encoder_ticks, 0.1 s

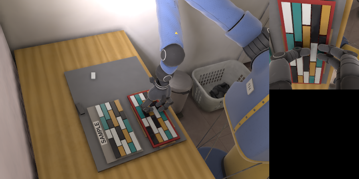R joints 115 29 -113 135 -68 9 -9, 528 -83 31, 0 0 -100, -93 -37 0, 21, tips 0 -23 159, 15 21 161, -15 21 160. Torso joints 595. Base. Camera 742 637 1033, -9 -64 -76, -100 3 9
3358,2382,766,3578,1272,2149,1941,21,0,-23,159,15,21,161,-15,21,160,595,0,0,2048

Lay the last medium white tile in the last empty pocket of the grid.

3371,2391,774,3579,1266,2167,1936,36,0,-33,159,15,31,161,-15,31,161,595,0,0,2048
